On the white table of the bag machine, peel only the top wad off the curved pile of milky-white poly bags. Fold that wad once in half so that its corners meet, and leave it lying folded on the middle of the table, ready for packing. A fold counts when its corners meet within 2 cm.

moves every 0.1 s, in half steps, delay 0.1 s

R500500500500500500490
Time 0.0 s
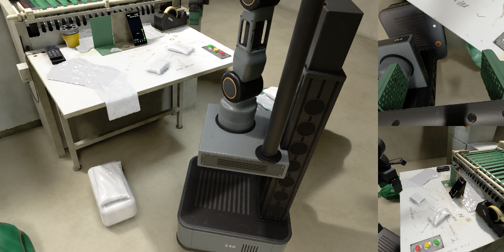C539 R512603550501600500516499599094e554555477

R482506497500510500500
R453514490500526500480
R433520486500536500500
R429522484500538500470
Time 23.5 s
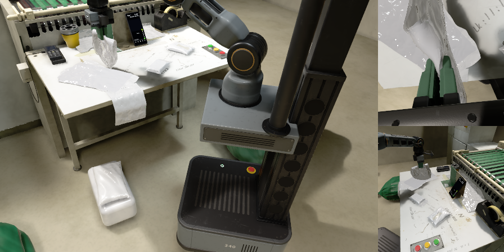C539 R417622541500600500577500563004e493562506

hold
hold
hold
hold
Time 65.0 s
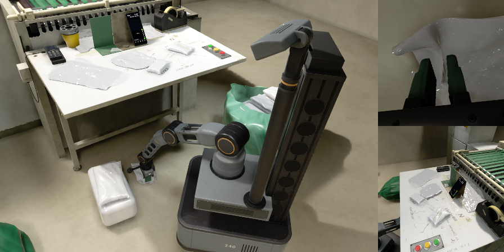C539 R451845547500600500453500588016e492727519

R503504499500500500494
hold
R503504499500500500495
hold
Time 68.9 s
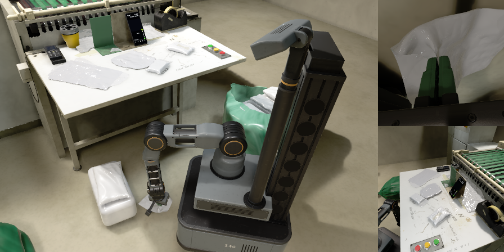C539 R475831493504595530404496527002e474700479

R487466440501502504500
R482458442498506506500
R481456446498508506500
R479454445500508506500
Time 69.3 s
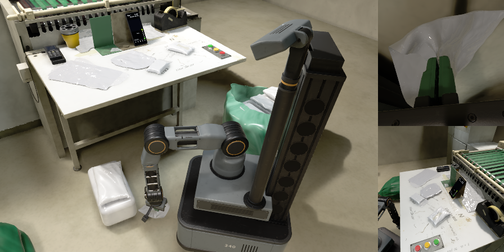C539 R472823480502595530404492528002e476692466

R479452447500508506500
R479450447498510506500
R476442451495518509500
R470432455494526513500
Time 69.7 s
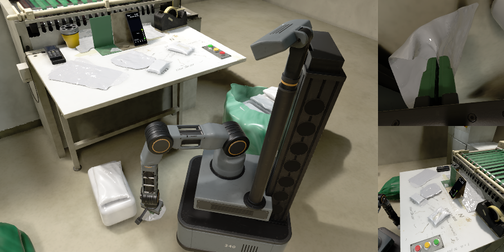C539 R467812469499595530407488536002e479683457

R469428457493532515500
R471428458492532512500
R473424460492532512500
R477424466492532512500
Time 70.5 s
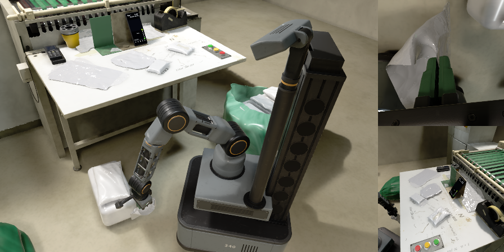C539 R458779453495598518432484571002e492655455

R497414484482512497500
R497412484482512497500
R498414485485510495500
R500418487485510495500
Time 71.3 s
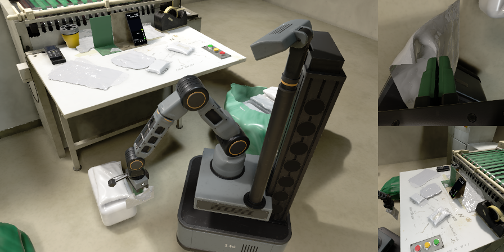C539 R457751448500600500441500581002e508636464

hold
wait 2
R500494500
R500486500e500486500
R500480500e498478499
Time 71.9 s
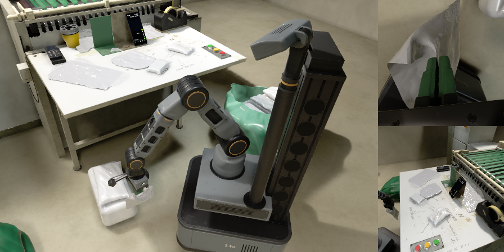C539 R457750448500600500441500580002e509636464

R500476500e496472499
R500468500e500468500
R500460500e502462501
R500456500e504458501
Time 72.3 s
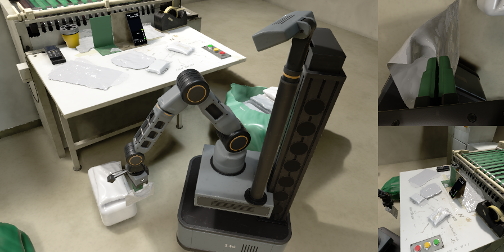C539 R457744448500600500441500580002e508630464

R500450500e506454502
R500450500e504454501
R500454500e502456501
R500460500e500460500
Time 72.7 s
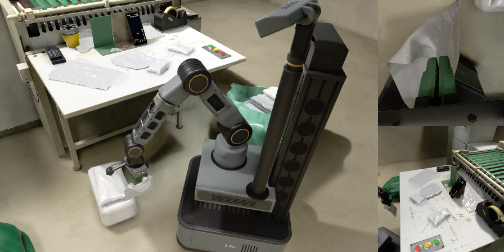C539 R457733448500600500441500580002e509620464

R500460500e500460500
R500460500e500460500
R500462500e498460499
R500460500e498460499
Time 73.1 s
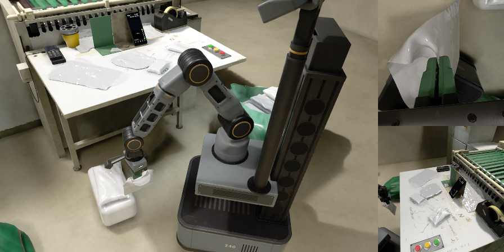C539 R457725448500600500441500580002e509611464

R500458500e500458500
R500458500e500458500
R500458500e500458500
R500458500e500458500
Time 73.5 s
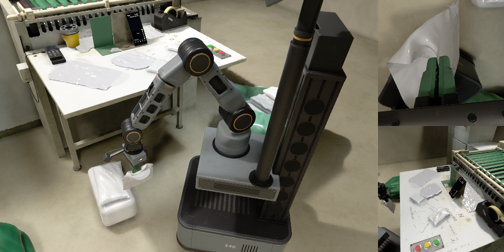C539 R457717448500600500441500580002e509602464

R500456500e500458500
R500458500e500458500
R500460500e498460499
R500458500e500458500
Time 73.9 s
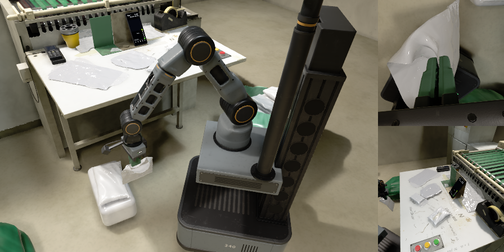C539 R457706448500600500441500580002e509593464

R500458500e500458500
R500460500e500458500
R500460500e498460499
R500458500e500458500
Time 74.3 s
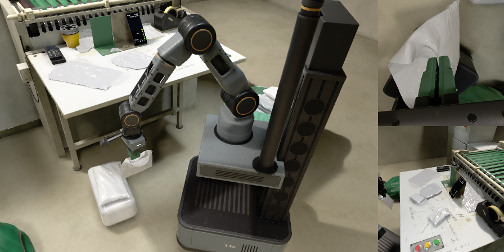C539 R457698448500600500441500580002e509584464

R500458500e500458500
R500460500e500460500
R500462500e500460500
R500458500e500460500
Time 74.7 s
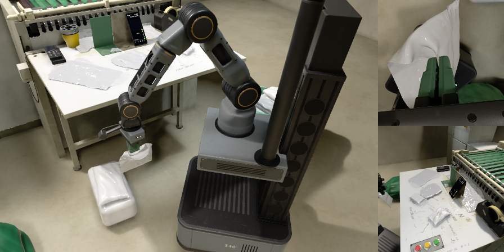C539 R457688448500600500441500580002e509575464

R500456500e502458501
R500458500e500458500
R500462500e498460499
R500460500e498460499
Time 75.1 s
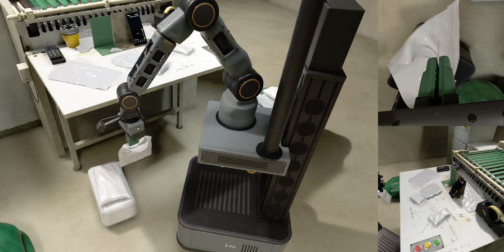C539 R457679448500600500441500580002e509567464

R500456500e502458501
R500458500e500458500
R500460500e498458499
R500458500e500458500
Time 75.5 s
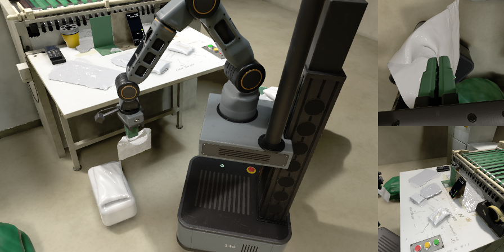C539 R457671448500600500441500580002e509558464

R500458500e500458500
R499458502e500458500
R499458502e500458500
R500460500e500460500
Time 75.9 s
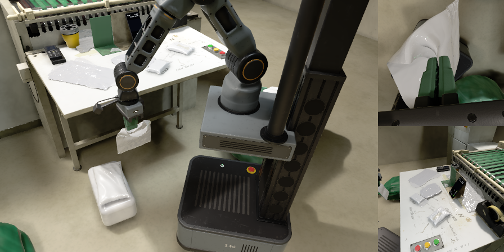C539 R457661448500600500441500580002e509548464

R500466500e496462499
R500474500e492466498
R500480500e494476498
R500488500e500486500
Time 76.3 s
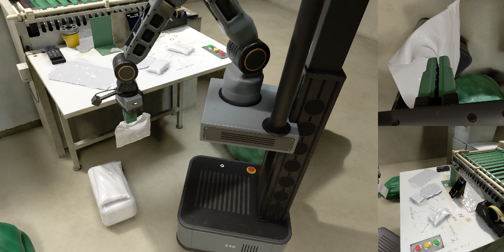C539 R457655448500600500441500580002e508540464

R500492500e502494501
hold
hold
hold
R495492530495500496500
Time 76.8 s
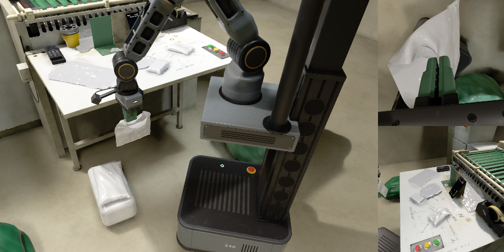C539 R457654448500600500441500580002e508539464

R488484559492500493500
R486482571488502492500
R485482569490500493500
R485484569490500493500
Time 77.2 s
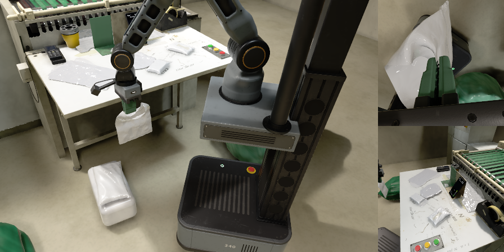C539 R455652456503600496441505580002e508538470

R484486566490500493500
R481490561488500490500
R478494556488500490500
R476500551487500490500
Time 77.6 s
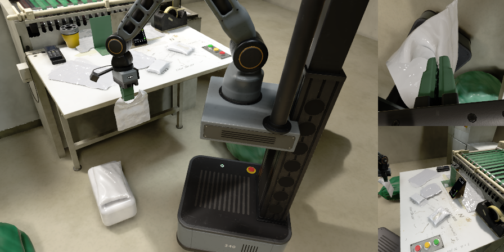C539 R452648472510598486442517579002e506539478

R474502544487500490500
R472504542485500489500
R473506540485500489500
R471508539487500490500
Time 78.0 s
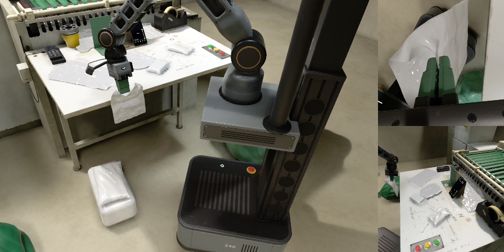C539 R446648482518595476444530577002e499545486

R472508537486500491500
R474508536488500492500
R474508536490500493500
R475510534492500493500
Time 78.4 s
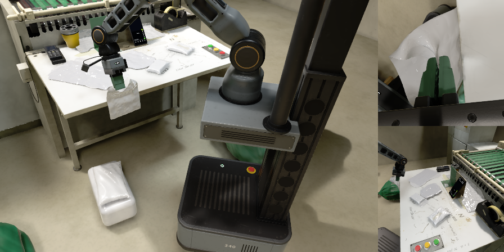C539 R440650491525591466446542573002e493553492

R475510532492500493500
R476508530492500493500
R478508531491500495500
R478508531493500496500
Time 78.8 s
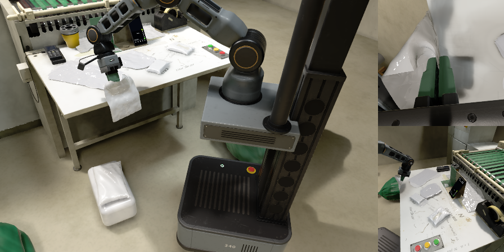C539 R435652498530587460449550570002e488562497

R478508531495500496500
R478508531495500496500
R478508531
R478508529496500499500
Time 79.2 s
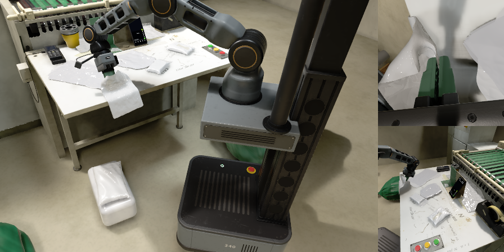C539 R430653505532584456450555568002e484572502

R478508529
R478508531497500497500
R479506527
R486504517
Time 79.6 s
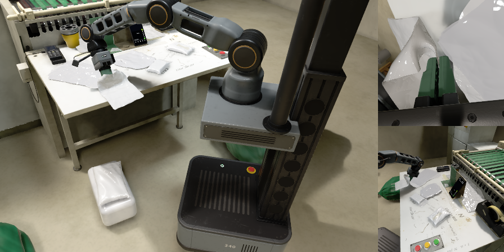C539 R425655511534582454451557566002e482583505

hold
hold
hold
hold
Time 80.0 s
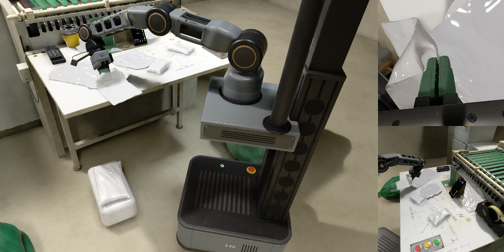C539 R424655513534582454452557566002e481588506

hold
R505502491
R508502481
R510500476
R509500478
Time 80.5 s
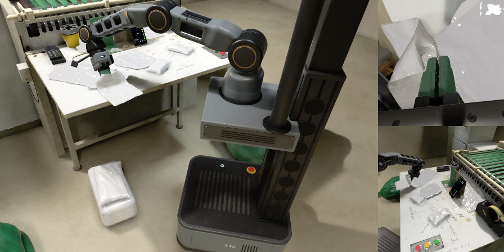C539 R425656511534582454452557566002e481585506

R511502478
R511502478
R506500487
hold
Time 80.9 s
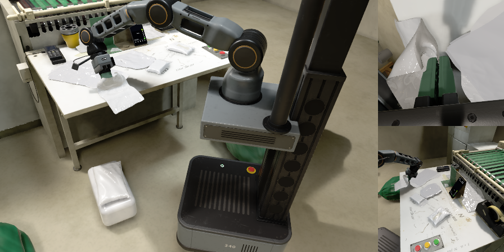C539 R427656506534582454451557566002e482580503

R500500500
hold
hold
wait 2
R497500503500500500516
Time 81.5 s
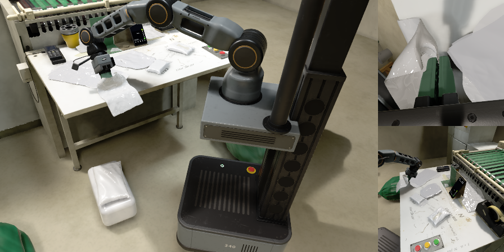C539 R427656506534582454451557566002e482579503

R496500507
R495500509
R493500508
R493500510
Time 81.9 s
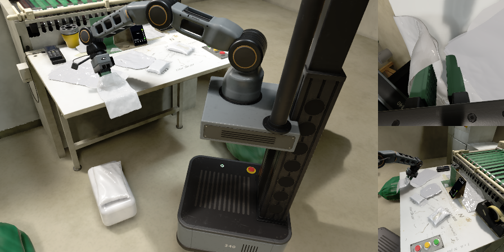C539 R426656507534582454451557566018e482581504

R492500512
R488498517505500504500
R483496522510500507500
R480494525512500510500
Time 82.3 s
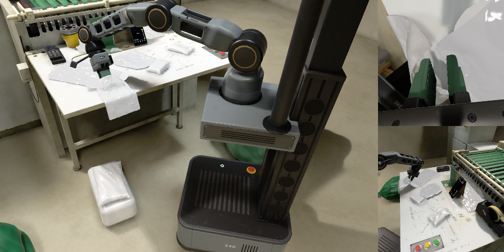C539 R423656511532584456450555568018e481584504

R480494525512500510500
R479492527515500511500
R478490529519500514500
R477488533522500517500
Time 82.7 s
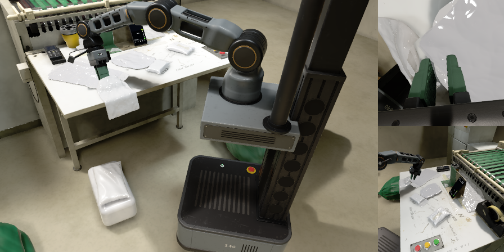C539 R419654516526590465447543573018e481584505

R475484534526500518500
R476476530528500519500
R479468527526500518512
R482462526522502517500
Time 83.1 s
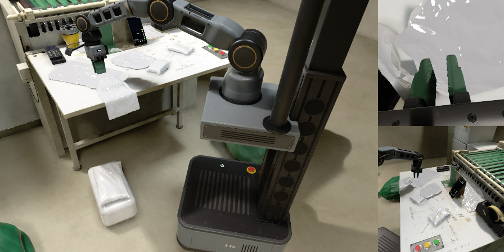C539 R414650523513598483442522579018e483577504

R482456524519502514522
R485448521519500514500
R488446517517500512500
R493464510510500507500
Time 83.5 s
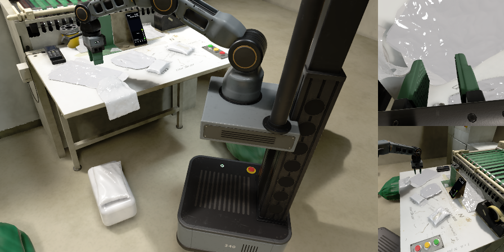C539 R411640528502600497441504581040e486569502

hold
hold
hold
hold
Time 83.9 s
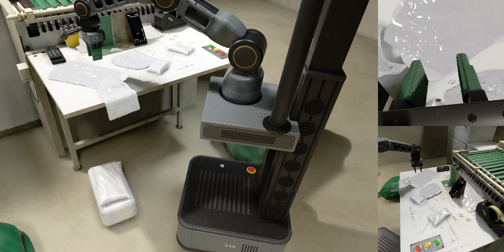C539 R410637529500600500441500581040e487566501

hold
hold
hold
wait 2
R517494512499514496506
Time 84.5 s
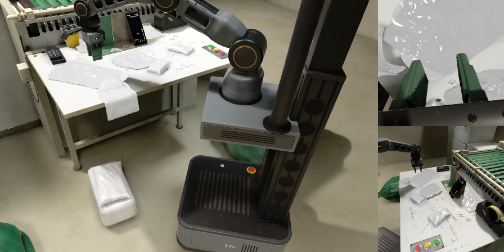C539 R410637529500600500441500581040e487566501

R535486521501528490511
R542482528501534490500
R540484525499534489517
R540484525500534487500
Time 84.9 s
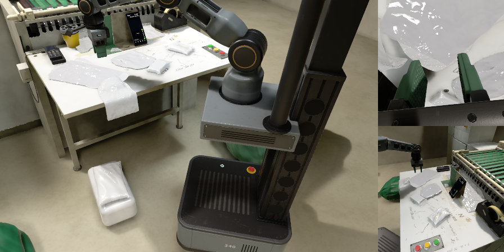C539 R415635532504600500452502588042e489563503

R540484525500534487506
R540484525500534487500
R540484527499534489506
R540484525499532489500
